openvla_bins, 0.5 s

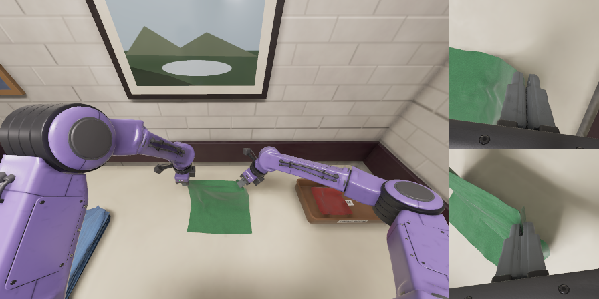R 75 153 722, -42 58 70, 68 -30 66, 2. L -174 146 714, -11 62 78, -2 -78 62, 6. Base. Head 0 43. Camera 757, 0 -73 -68

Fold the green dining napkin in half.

128 130 146 132 127 127 14 128 130 146 132 128 128 2 128 128 128 128 128
